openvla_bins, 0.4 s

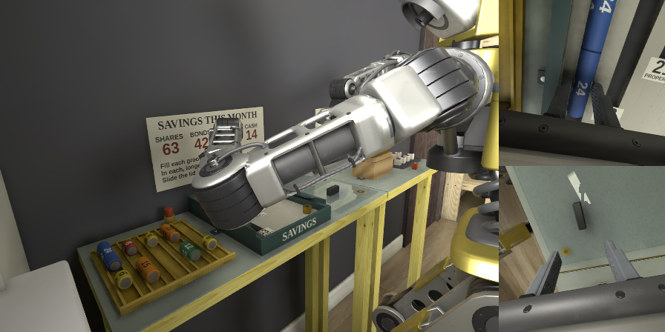R 284 -24 863, 6 97 25, -65 -15 74, 61. L -47 117 709, 1 95 31, 77 -21 60, 29. Base. Camera 1125, -5 -97 -25

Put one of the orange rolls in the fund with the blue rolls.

128 128 128 128 128 128 141 124 107 121 128 128 128 75 128 128 128
